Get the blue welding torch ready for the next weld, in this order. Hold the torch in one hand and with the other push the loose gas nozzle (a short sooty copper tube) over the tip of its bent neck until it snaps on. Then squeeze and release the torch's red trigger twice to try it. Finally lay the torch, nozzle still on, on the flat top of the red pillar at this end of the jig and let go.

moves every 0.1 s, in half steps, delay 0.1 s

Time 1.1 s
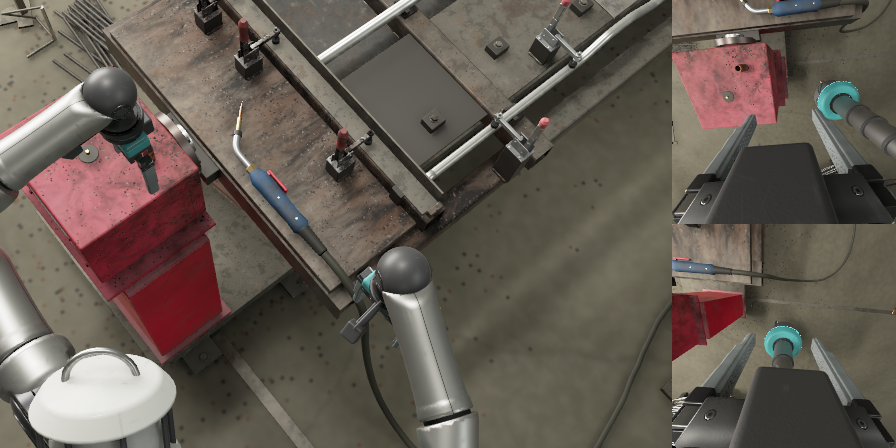C569 R547800322500600500564500423080e558748256 L449799382499600500564500423080e399760341

hold
R500504500 L500504500
R500516500e500516500 L500516500e500516500
R500530500e500532500 L500530500e500530500
R500542500e500542500 L500542500e500542500
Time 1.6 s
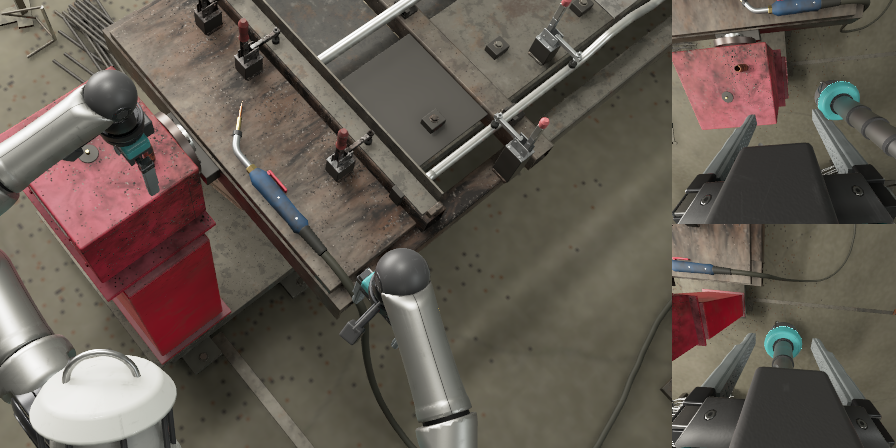C569 R547802322500600500564500423080e558749256 L449801382499600500564501423080e399762341

R500550500e502546499 L500550500e500548500
R500548500e502542499 L500546500e500544500
R500538500e500536500 L500536500e500536500
R500538500e500538500 L500538500e500538500
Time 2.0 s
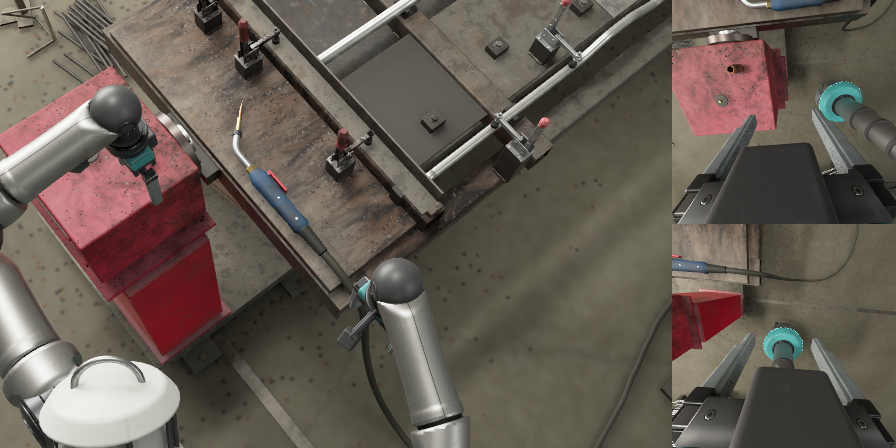C569 R547811322500600500564500423080e559759256 L449810382499600500564500423080e399771341

R500536500e500538500 L500538500e500538500
R500534500e500536500 L500536500e500536500
R500534500e500536500 L500536500e500536500
R500538500e500538500 L500538500e500538500
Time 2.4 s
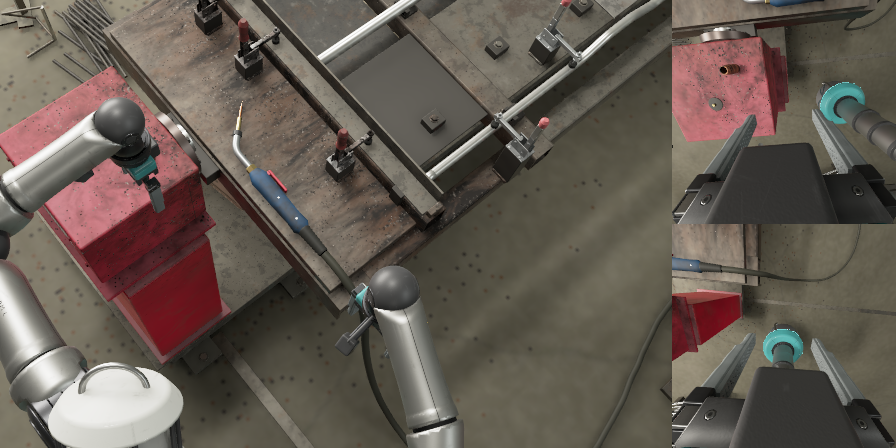C569 R547820322500600500564500423080e559767256 L449819382499600500564500423080e399780341

R500538500e500536500 L500536500e500536500
R500536500e500536500 L500536500e500536500
R500528500e498532501 L500528500e501530502
R500516500e498522501 L500516500e501520502
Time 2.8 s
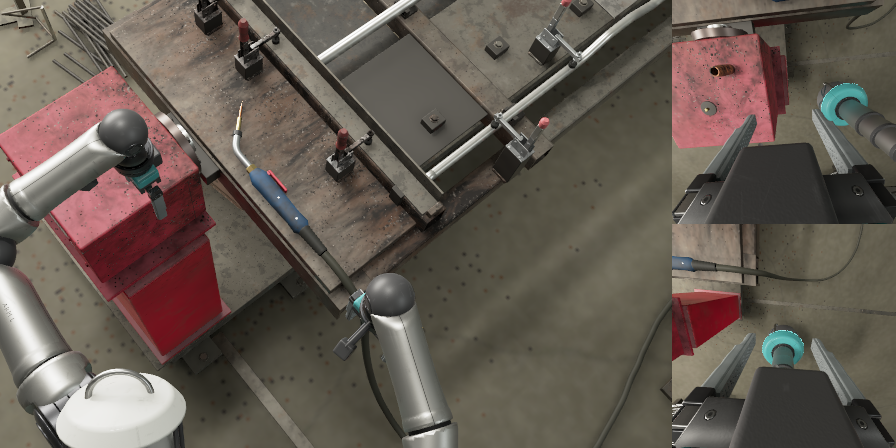C569 R547828322500600500564500423080e559775256 L449828382499600500564500423080e399788341

hold
hold
hold
hold
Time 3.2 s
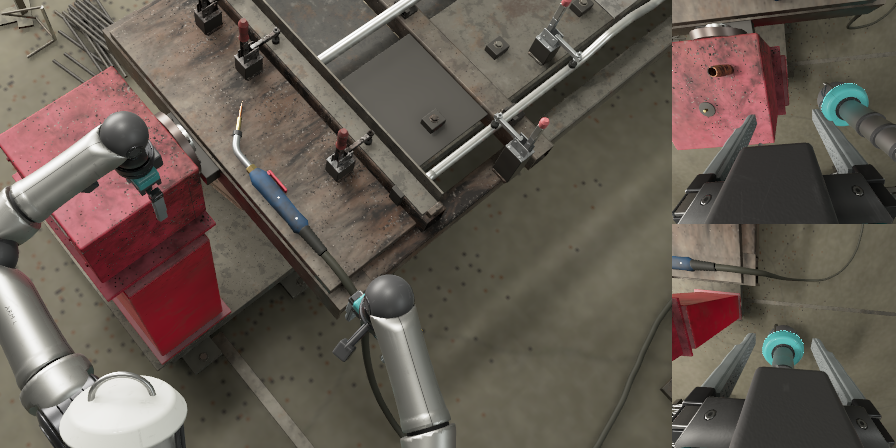C569 R547829322500600500564500423080e558778256 L449828382499600500564501423080e399790341

hold
hold
L501502502500496500500
L501502506502492499500
L499504512502488499500
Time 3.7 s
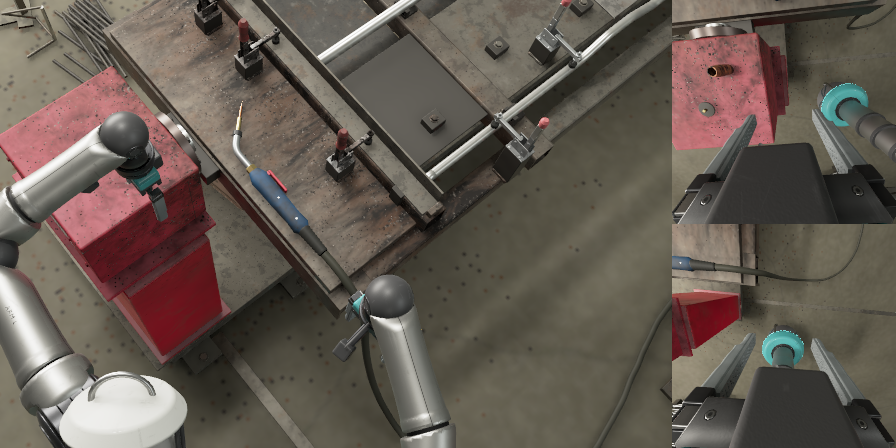C569 R547829322500600500564500423080e558778256 L449829382499600500565500424080e399790341

Re500498500 L499506516504484498500e504506503
L500508518504480498500e504506503
L500508522504476498500e507504505
L500508527505474497500e506508503
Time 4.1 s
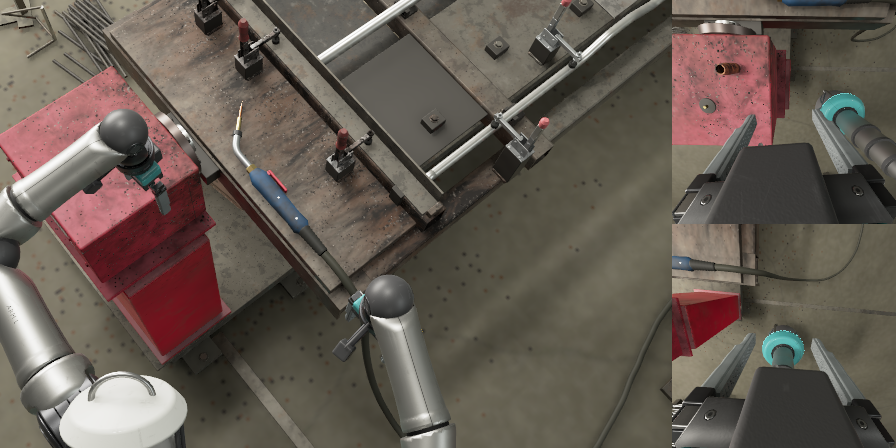C569 R547830322500600500564500423080e558778256 L449830386500600502574501433080e400791342

L502508530507470496500e507504505
L498512530506468499500e507504505
L500508534508466498500e507504505
L501508536507466496500e507502505
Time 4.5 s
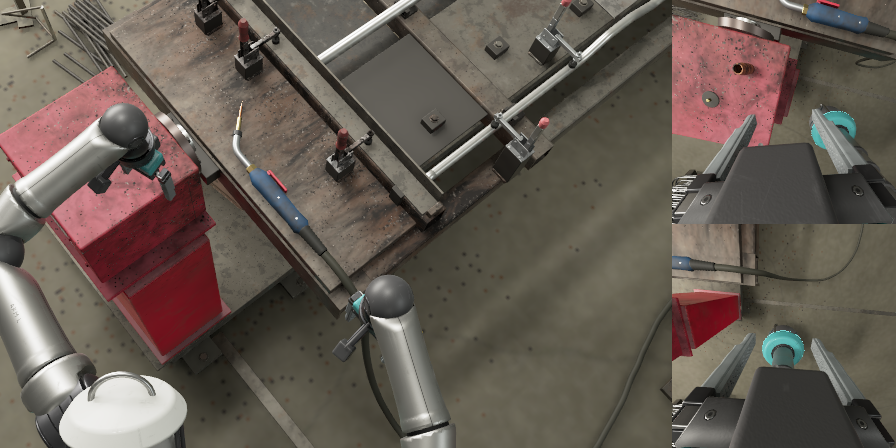C569 R547830322500600500564500423080e558778256 L448832392501600507587503451080e401792343

L498508535507466496500e507500505
L498506535510466497500e507502505
L497504538510466497500e508498507
L496502536510468497500e508496507
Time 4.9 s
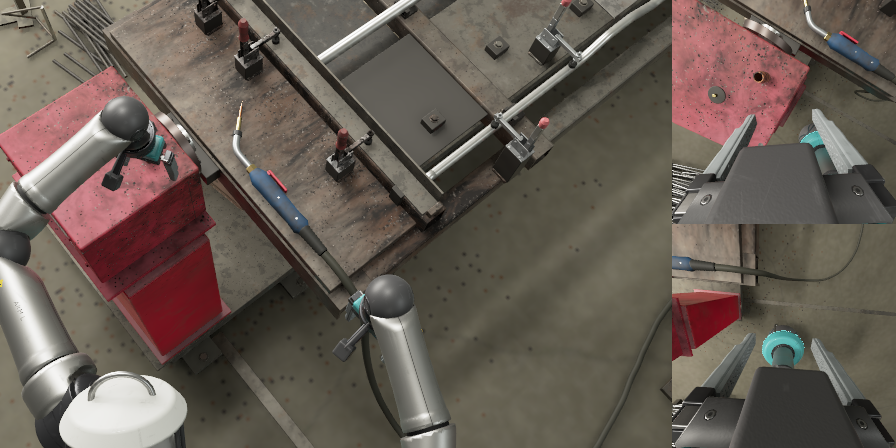C569 R547830322500600500564500423080e558777256 L447834400501599513597503476080e403792344

L495500534511470499500e508496507
L495500530509472500500e507496505
L494498528508474498500e505494504
L493498526508478498500e501494502
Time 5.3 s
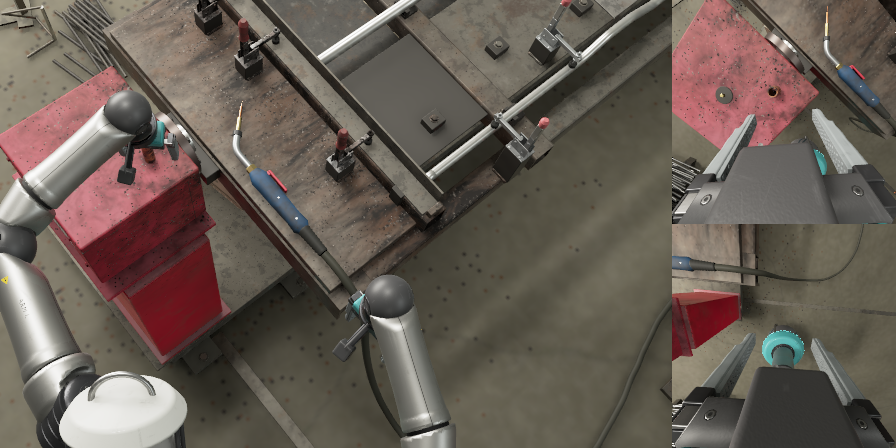C569 R547829322500600500564500423080e558777256 L446834407498598520600502500080e405792345

L495498521508482498500e504496503
L496496518506484499500e504500503
L498498513504490500500e504500503
L497498508502494499500e500498500
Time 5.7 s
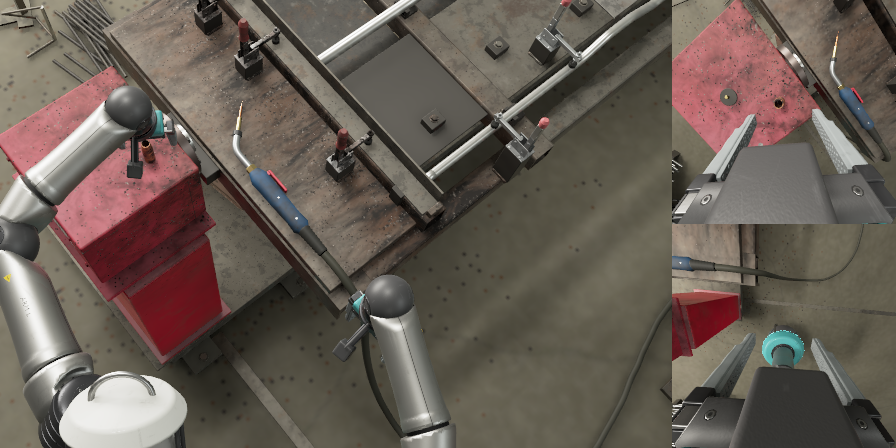C569 R547830322500600500564500423080e558777256 L444833412496597524599501515080e407791346

hold
hold
L500502500500500500464
L496512502
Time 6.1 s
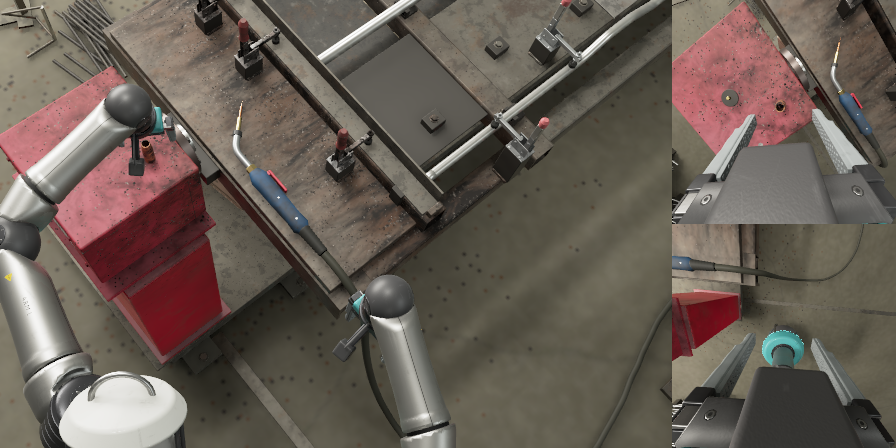C569 R547830322500600500564500423080e558778256 L444833413495597525598500518080e407791346

L494522505
L493532508
L491540509
L491540509
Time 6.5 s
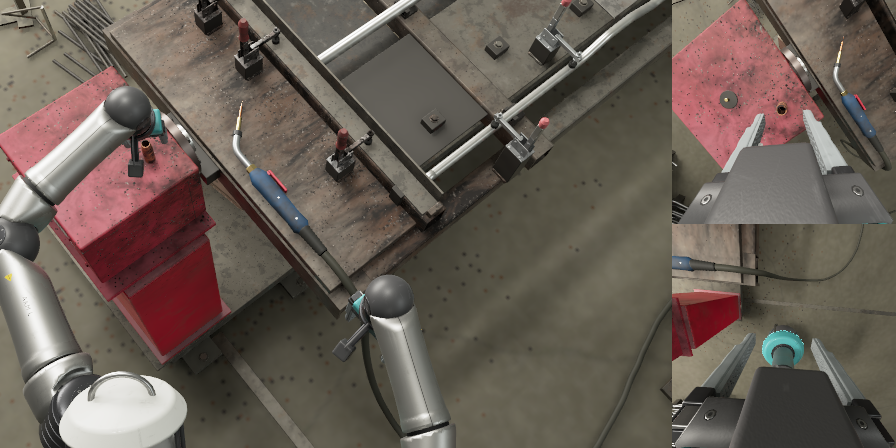C569 R547830322500600500564500423080e558778256 L443837414495597525598500518054e406791346

L495532507
L498524505
L500516504
L501508502
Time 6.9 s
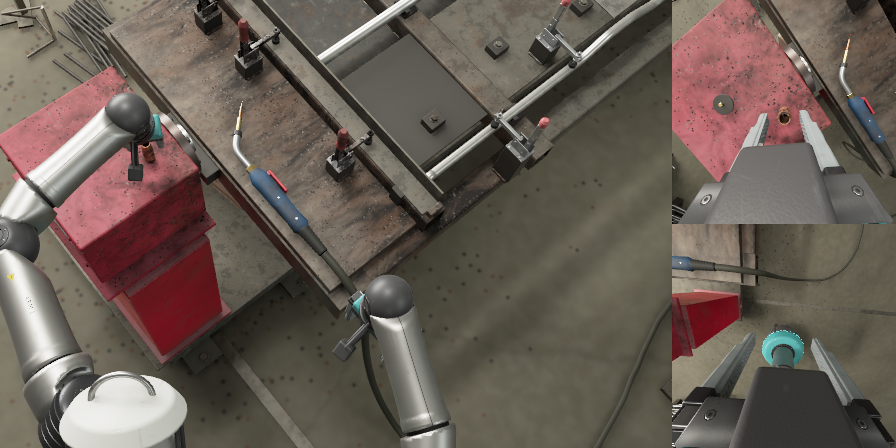C569 R547830322500600500564500423080e558778256 L441844415495597525598500518044e406792345

hold
L500500500
hold
L500500500500500500460
L500500500500500500460
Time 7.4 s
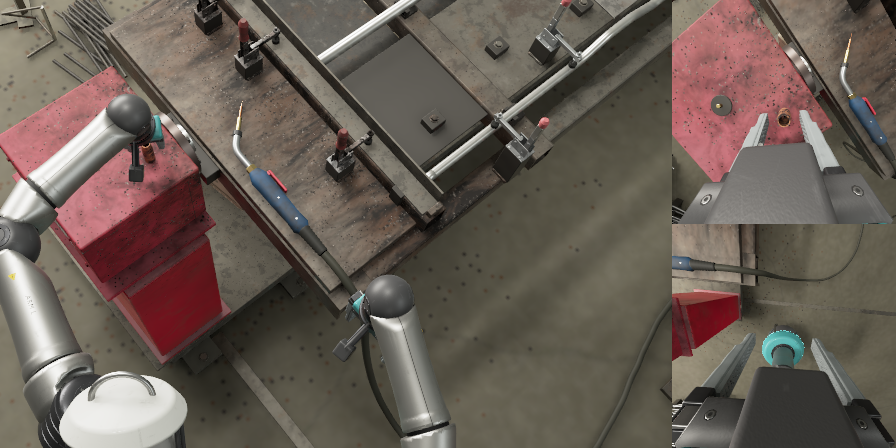C569 R547830322500600500564500423080e558778256 L441846416495597525598500518044e406792346

L500500500500500500460
hold
hold
hold
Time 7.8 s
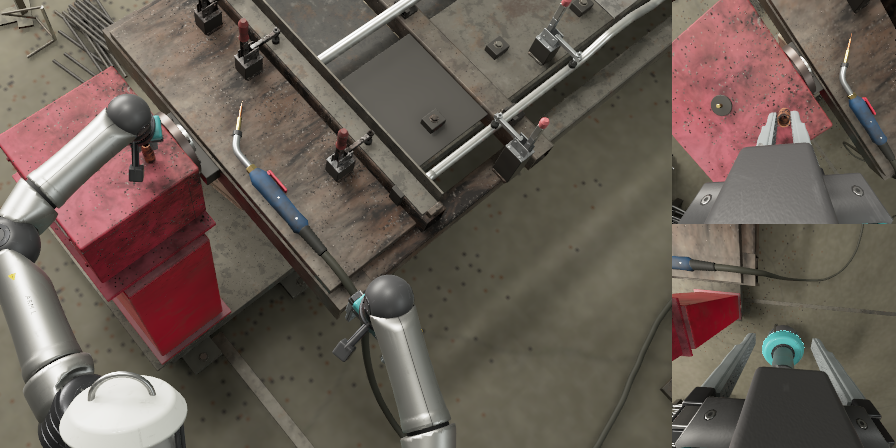C569 R547830322500600500564500423080e558778256 L441846416495597525598500518018e406792346

hold
hold
R499502503504498495466 L500482500
R496506505511498490500 L504460498
R492510506517496485500 L514448488
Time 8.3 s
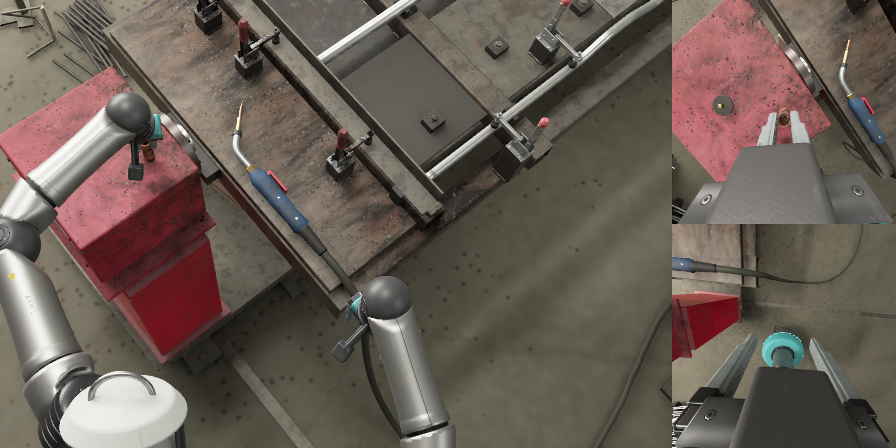C569 R547830322501600501564500424075e559778256 L441845416495597525598500518018e406792346

R489512510521494480500 L533448476500498500500
R489512513524492476500 L553464459500496500500
R489512513524492476500 L569482446500496500500
R488512511526494475500 L577492440500496500500
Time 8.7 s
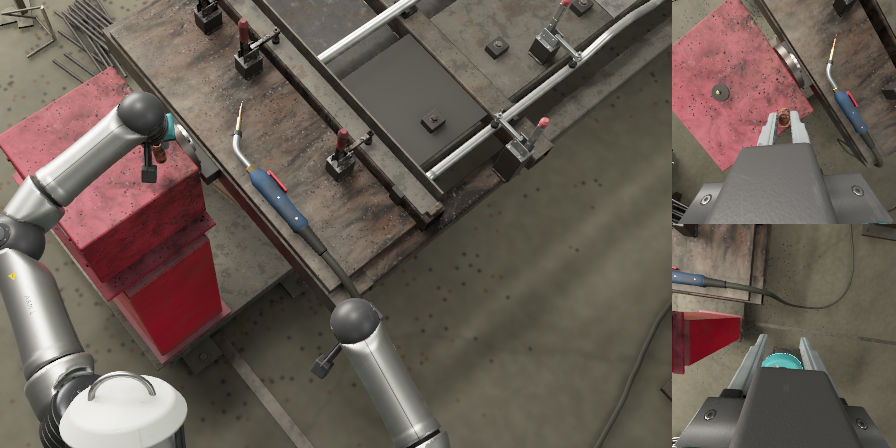C569 R544833324518597519569502427046e561778252 L450834409495597525598500520018e408792347

R488512511526494477500 L580494438500496500500
R486512512525492478500 L580494438500496500500
R488512511524492476500 L579494439499496498500e545510517
R486510512524492476500 L580494438497496499500
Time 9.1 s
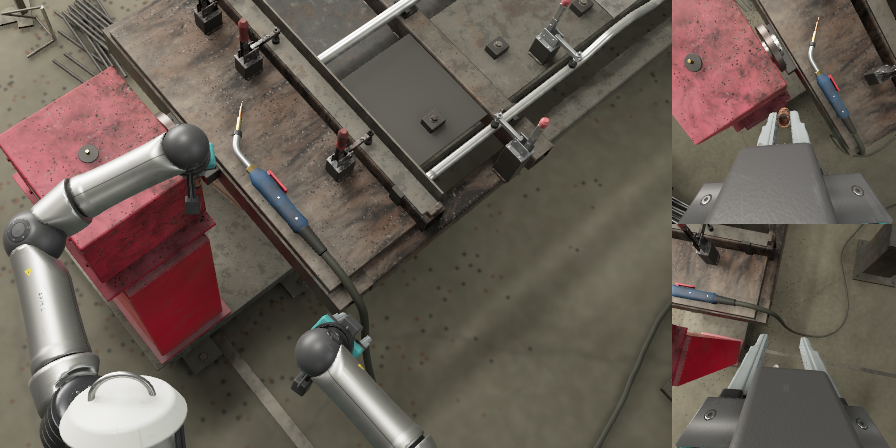C569 R541835327533586538573503431046e562779251 L468833396494596526597500523018e415795349

R485508510524494476500 L580494438498496501500
R485510510524494476500e492508515 L580496438500496500500e564506514
R486510512524492476500e490510516 L580496438500496500500e563486512
R481506519525492478500e485516523 L580494438499496498500e562478511
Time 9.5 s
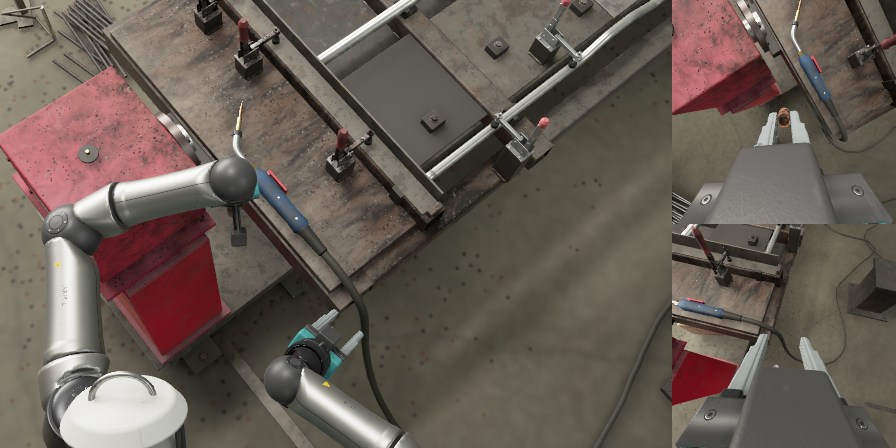C569 R539837329544573553576501435046e561781253 L484832384493597525597500525018e428797353

R475506529522494482500e479520533 L580494438499496498500e565470509
R463506546519494484500e466522547 L580494438499496498500e568464505
R456506559516494487500e455520553 L579494439500496500500e574464500
R461504554511496492500 L579498439498496501500
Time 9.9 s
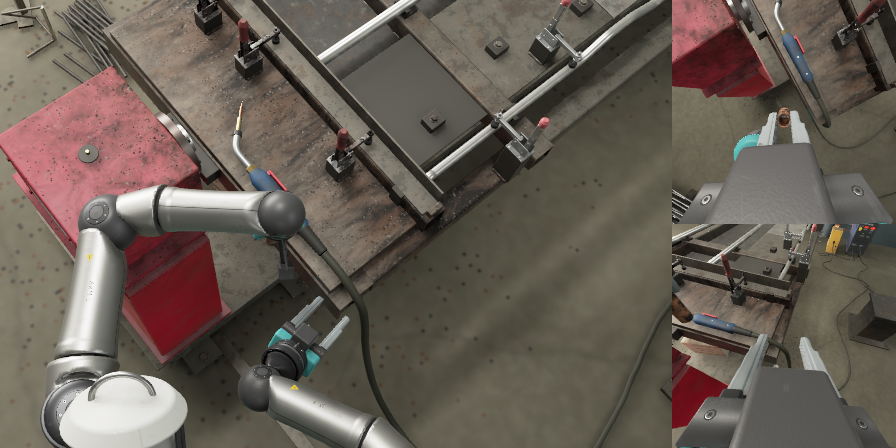C569 R532839337550555567580500440046e556785260 L505830369492596525596500529018e442791355

R471504540506496495500 L581502440
R484502522e489506513 L580508442499498498500e572446483
Re496500505 L575514450e564444480
L559512462e555478480
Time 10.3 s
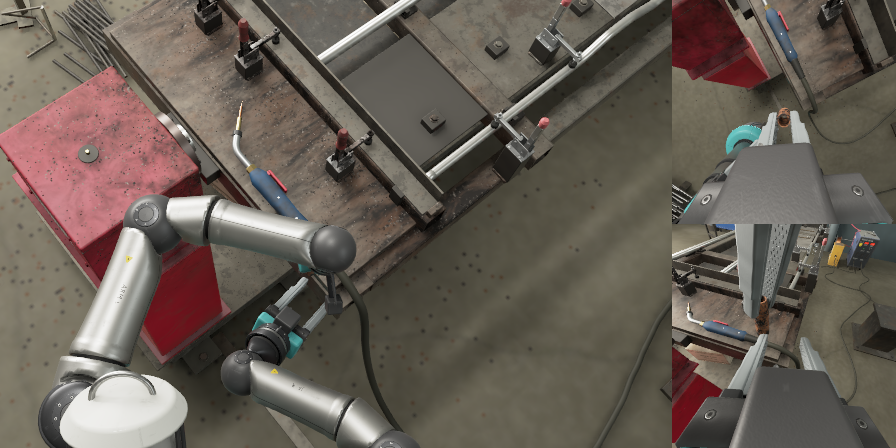C569 R526840345551550570581500441046e549788268 L523831357491596525595500531018e460784352

L544514472e542506485
L522506486e525504492
L506500495500500500500
hold
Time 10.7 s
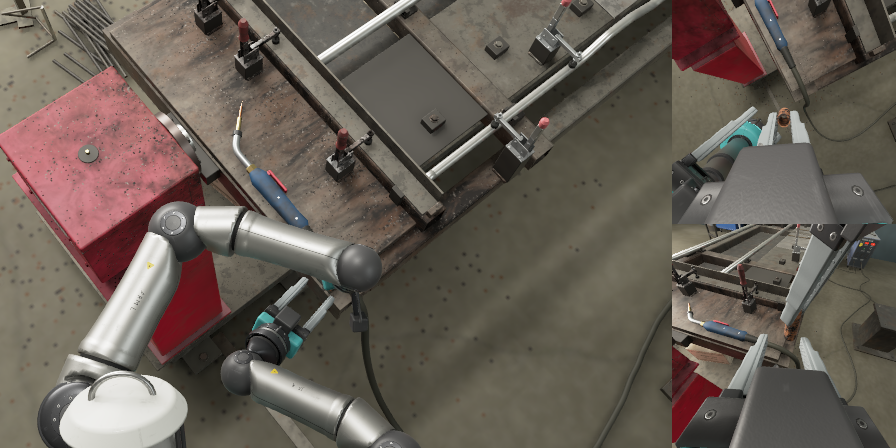C569 R526839345551550570581500442046e549787268 L531833351492597525595500531018e470782349

hold
R509502504
R516504510
R525508514
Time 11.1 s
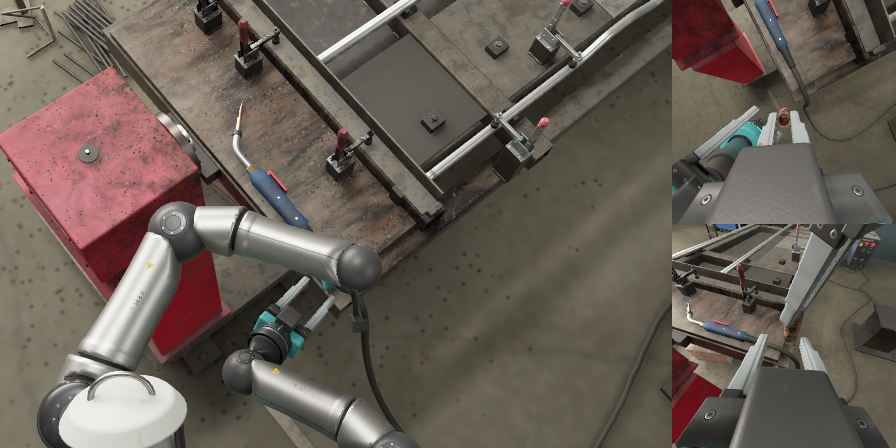C569 R528840345551550570581500442046e549787268 L530833351492597524595500531018e470782349

R530510518
R526512520
R522512520
R515510517
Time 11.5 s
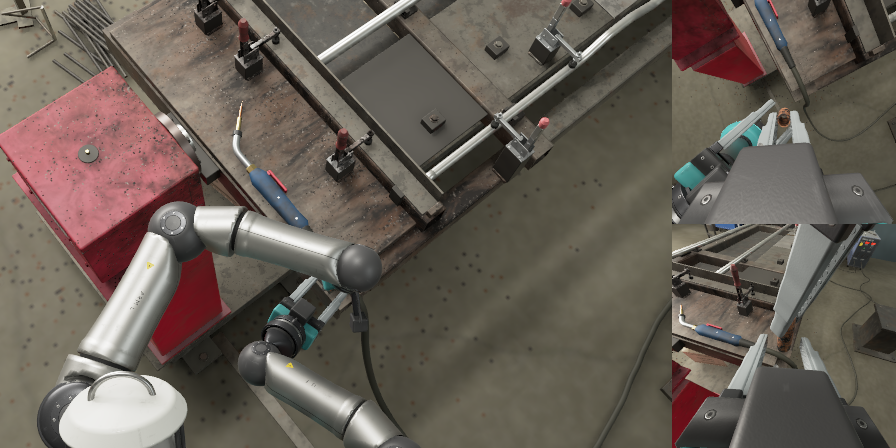C569 R533842349551550570581500441046e550789266 L531833351492597524595500531018e470782349

R508508511
R503504505 L500500500
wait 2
R500500500500500500460
R500500500500500500460
R500500500500500500460
hold
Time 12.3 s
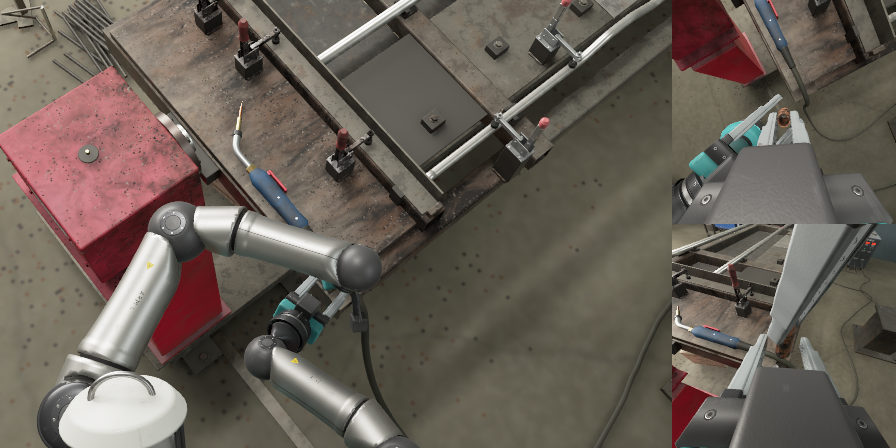C569 R535844352551550570581500442046e550790266 L531833352492597524595500531018e470782349

hold
R500500500500500500464
hold
hold
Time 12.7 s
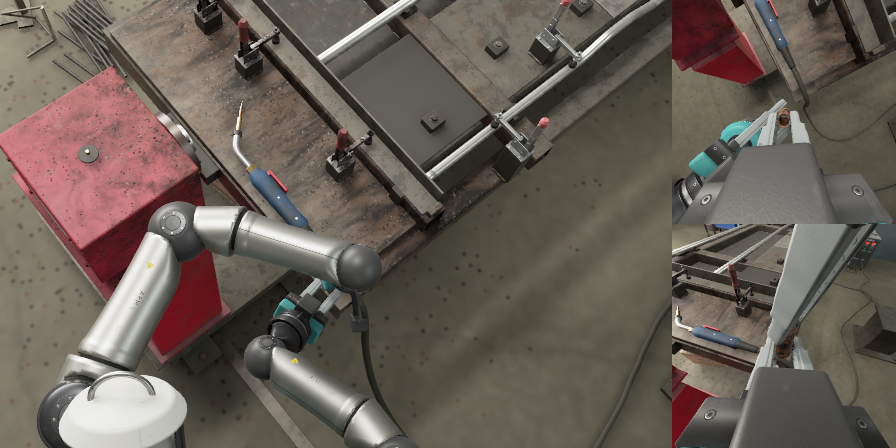C569 R535844352551550570581500442020e550790266 L531833352492597524595500531018e470782349

hold
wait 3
L500500500500500500513
hold
hold
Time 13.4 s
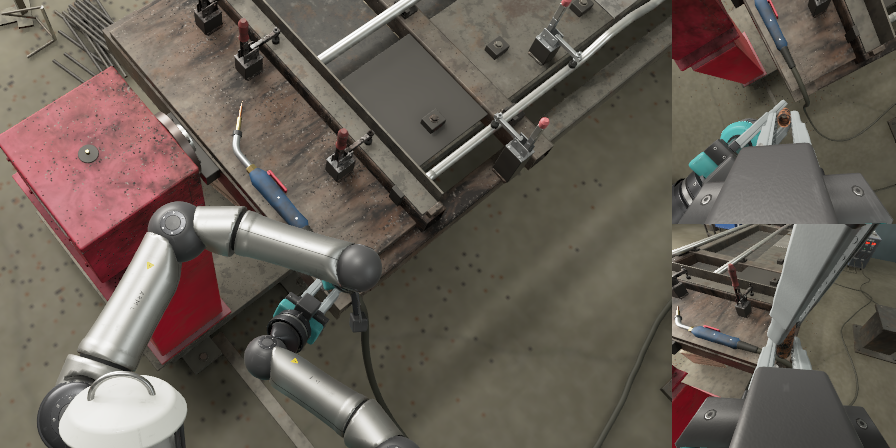C569 R535844352551550570581500442020e550790266 L531833352492597524595500531019e470782349

hold
R502506499 L500494500
R503514496 L500482500
R513520486e509504491 L500468500e503478496
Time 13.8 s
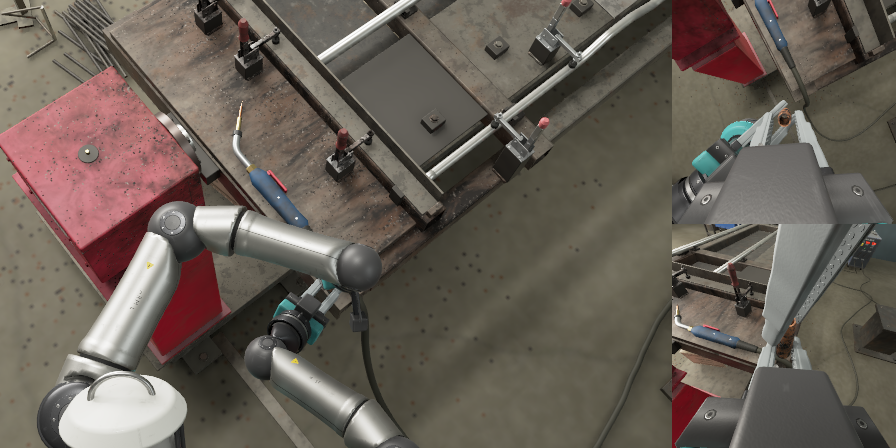C569 R535845351551550570581500442020e550791266 L530832352492597524595500531031e470781349

R529522469e526502475 L498454501e499456494
R549516452e542498455 L497456511503498501500e498448492
R564506437e553490437 L495472525505494502500e499464494
R570500432e554484427 L491502548511490503500e496492500
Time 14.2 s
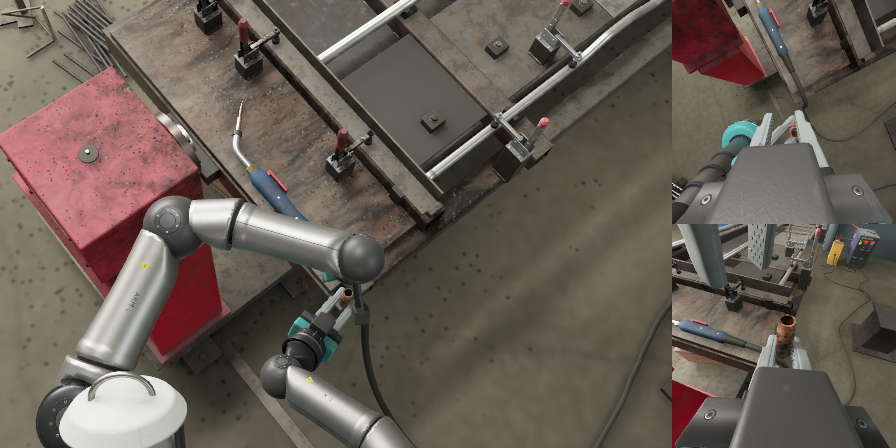C569 R543848343551550570581500442020e555791261 L530824353492596526595500533031e470773348

R570496432501502502500e549484420 L483532572513484504500e494512505
R565484439503506505500e541482422 L482554582515482503500
R556468448504512512500e531474430 L482564582517482502500
R550452458505518518500e522468439 L484576574517484502500
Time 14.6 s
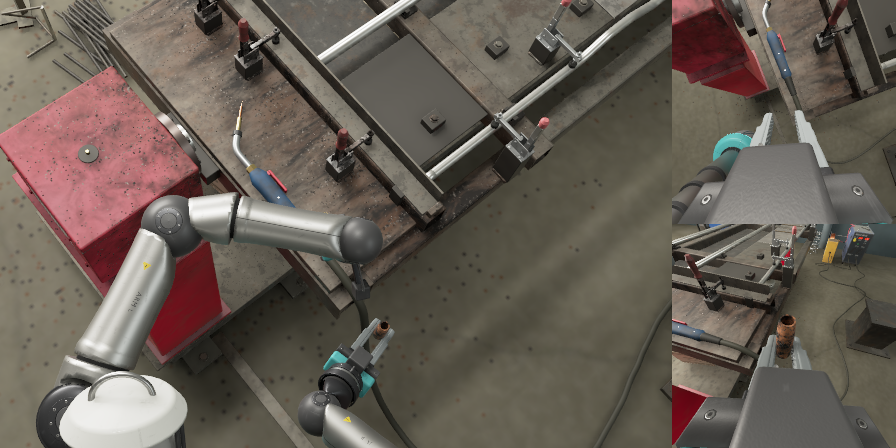C569 R558846329551551569579503439020e566788244 L526832369485593534590499543031e469775349

R548440466507524521500e515464447 L487586561515486503500
R543434471508526523500e511462452 L488594551513488502500
R543432471508524523500e506462454 L490596546513488502500
R541432470509524522500e505464453 L492596545512488501500
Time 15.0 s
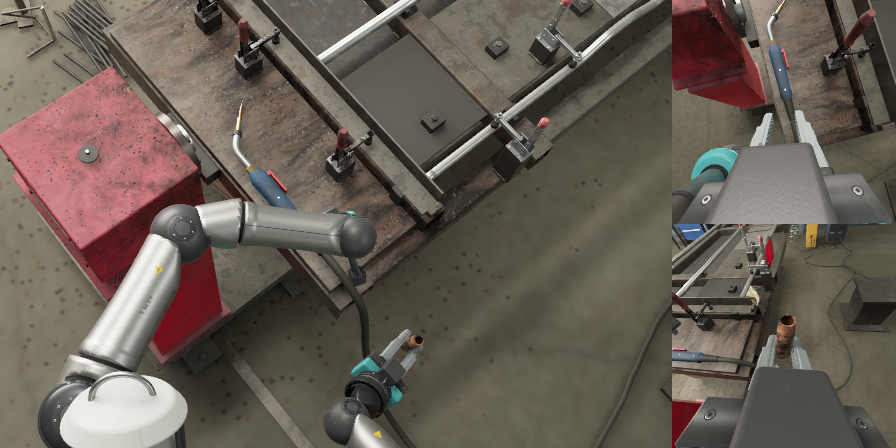C569 R568833321554556563566519427020e570780231 L523851382478588542585496553031e470784349

R542432469510526524500 L491596543510488502500
R542434472508526523500 L490582537510490502500
R540436473508524523500 L494562528507494501500
R534442475507520519500 L498538517504496500500
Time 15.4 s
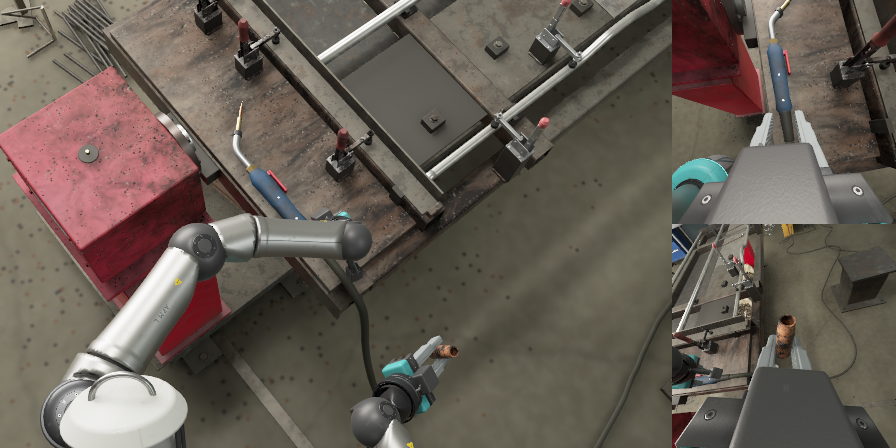C569 R577818315555562557546535418020e571773221 L520870391472584546580494559031e476796346

R526458480505516513500
R517474489503510510500
Re497490495 L500500500
R502498499 L500500500
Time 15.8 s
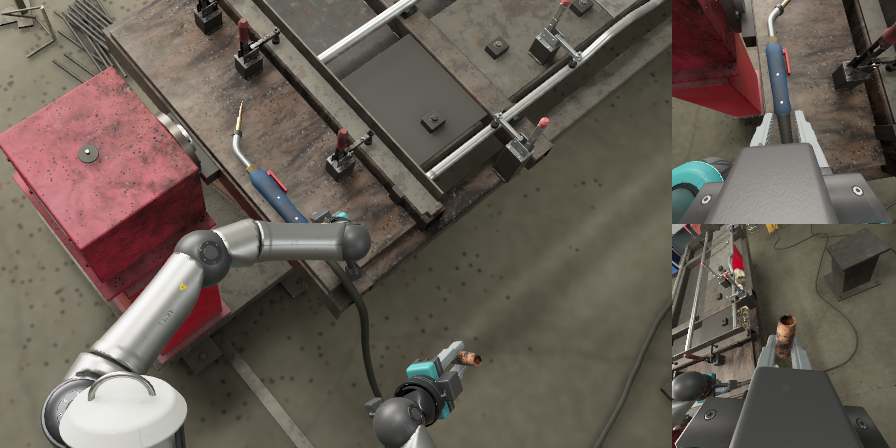C569 R582810311554565554534542416020e571770216 L520873392472584547579493560031e478799345

hold
hold
L499510503500500500526
L495522507
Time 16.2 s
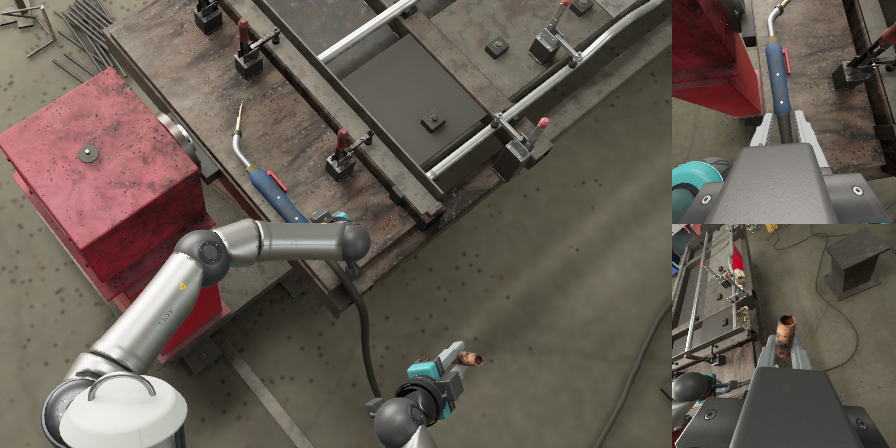C569 R582810311554565554534542416020e570769215 L520873392472584547579493560031e477799345

L491534509502498499500
L489544510
L489544513
L489542517501500497500
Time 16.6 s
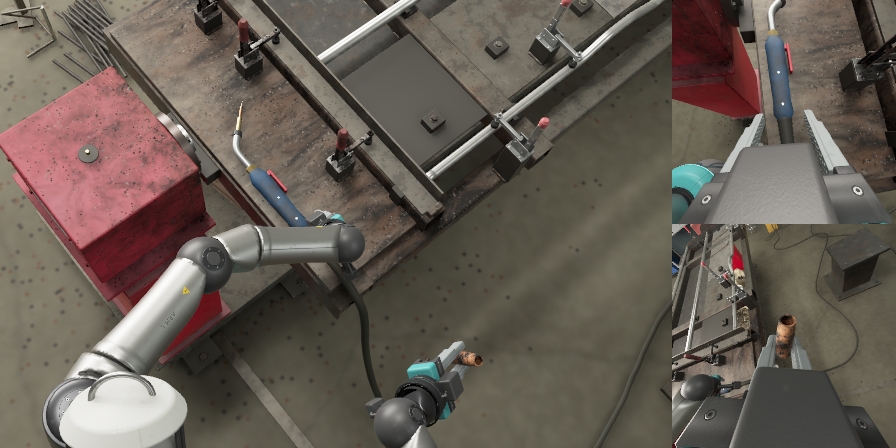C569 R582810311554565554534542416020e570769215 L518881395472583547579492561057e478803343

L490538519
L490534519
L490532516500500500500
L490532516
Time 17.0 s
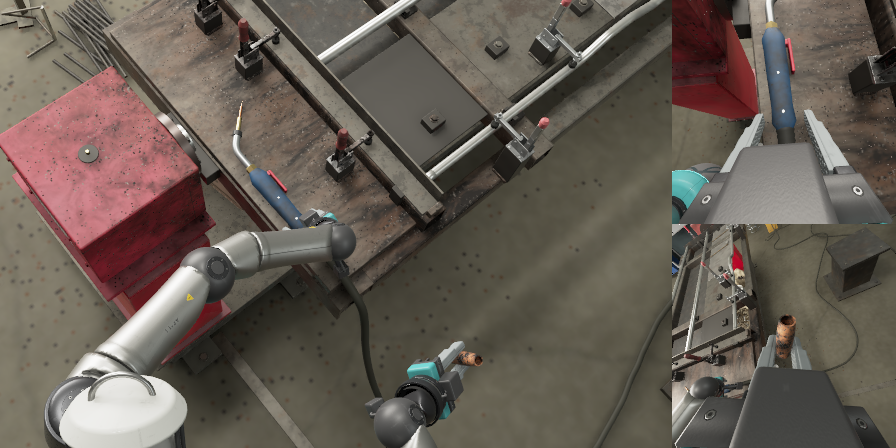C569 R582810311554565554534542416020e570769215 L515889399472583548579491561057e479809341

L494526514
L497518511
L498508505
L498504501500500500500
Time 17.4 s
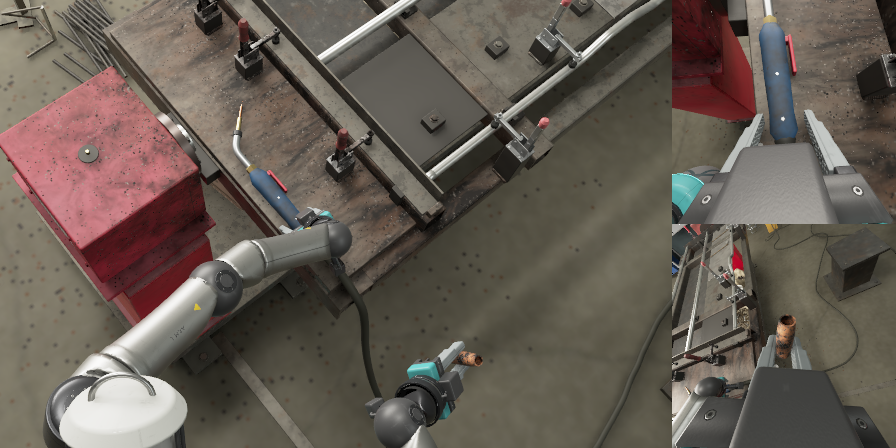C569 R582810311554565554534542416020e570769215 L514893401472583548579491561057e482814337

hold
hold
L499504503500500500460
L499504503500500500460
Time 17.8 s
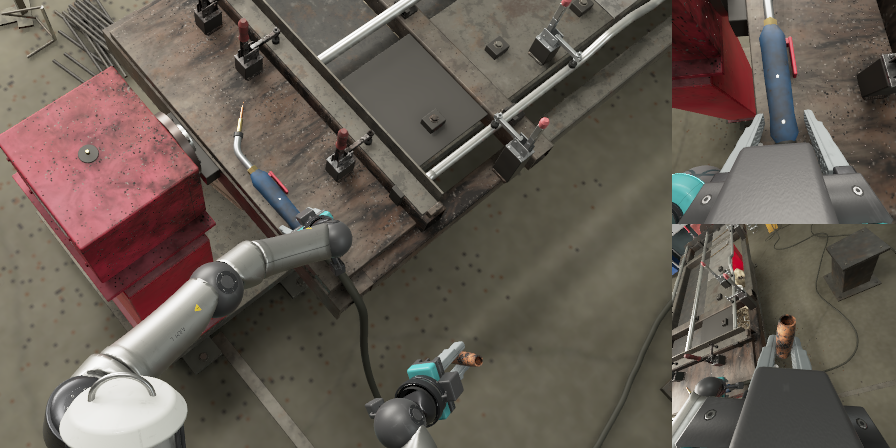C569 R582810311554565554534542416020e570769215 L514893401472583547579492561056e482814337

L499504503502500499460
L500502504501500497460
L500502504501500497460
hold
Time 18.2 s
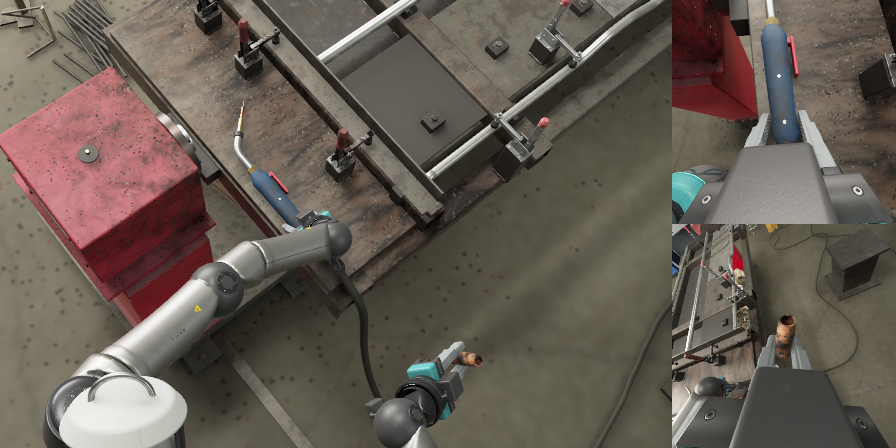C569 R582810311554565554534542416020e570769215 L514894401472584547578492562040e482814337

L502502504502502499500
hold
hold
R501488502501502502500 L500482496505504504500
R501474502502504504500 L499460485506506511500
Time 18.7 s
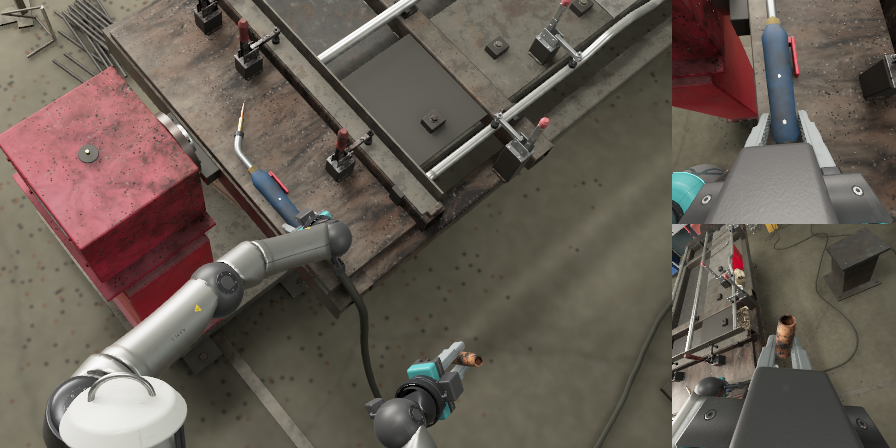C569 R582810311554565554534542416020e570769215 L514894401471584547578492562039e482814337

R501458502501508506500 L496426475512510519500
R503444501503510510500 L499402464516516521500e482436534
R504438503505512509500 L511390456521524518500e480426531
R504438503505512509500 L515392451523532515500e480432526
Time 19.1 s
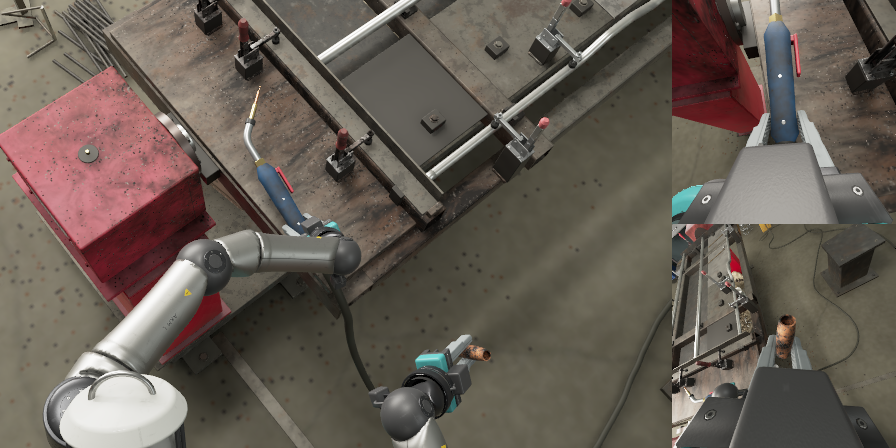C569 R583799312553567552526545415020e569765216 L514879394466575557584498553038e478805343

R503440501503510510500 L521398449524538512500e481438519
R503438501503510510500 L523402450525540509500e490446512
R504438503506512511500 L529414451526542507500e498452505
R504438503506512511500 L533426456527544504500
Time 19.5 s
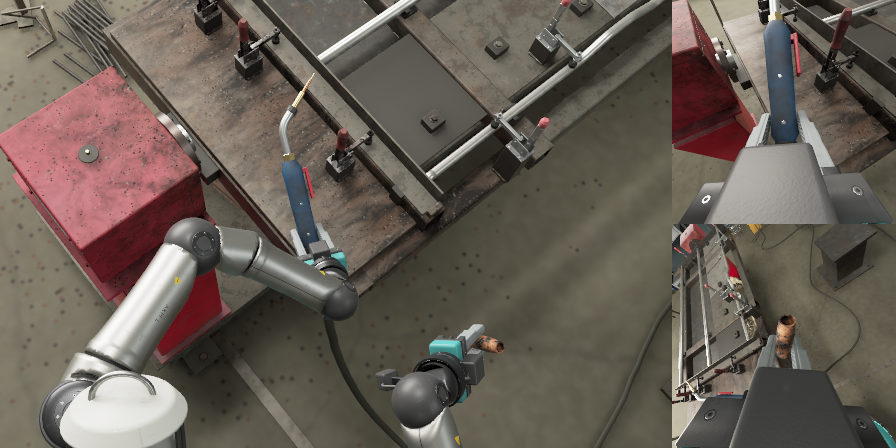C569 R583788312552569549517548414020e567759219 L519862384477561576595499530038e474793347

R504436503505510509500 L538440460524544499500
R504438503505510509500e484468517 L541454463522544495500
R502440504503512510500e481466519 L541464465522544495500
R502440504503512510500 L541466463522544495500
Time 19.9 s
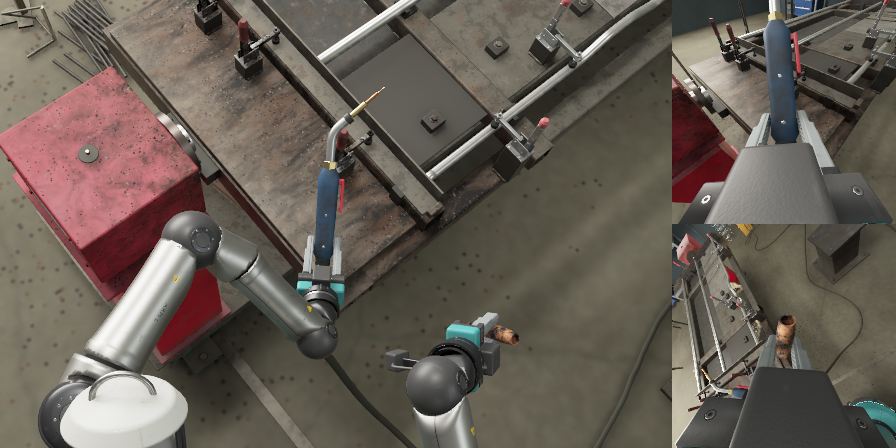C569 R584772313550572547504553415020e564753222 L528849374509543590600496491038e474786347

R502440504505510509500 L542468460522546495500e491498505
R504442503505510509500 L544468459521546493500e480516510
R500456504504508507500 L544470459520544492500e480522510
R498476510503506505500 L544472459524542490500e481528507
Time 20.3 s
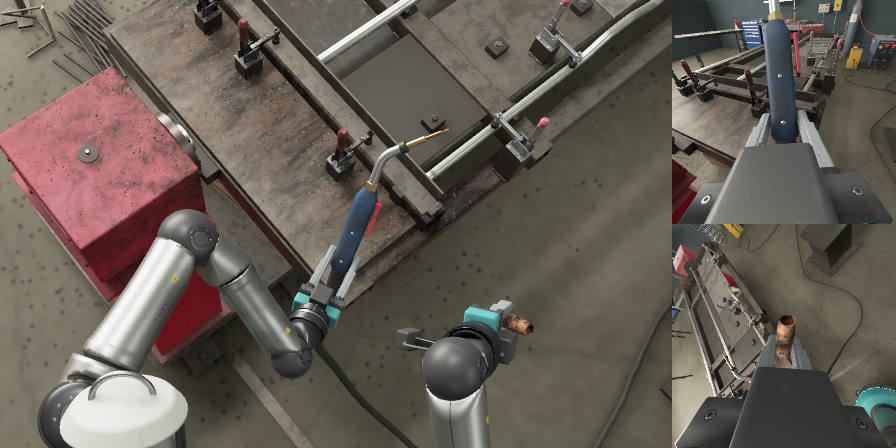C569 R585760314548575545493555417020e559747228 L538843366542527587590497457038e473787348

R500496513 L547480455526538484500e485542506
R498508514 L548484454526536475500e492558497
R497518515 L549490452525534471500e498564492
R498518517 L548494450525532471500e502564487
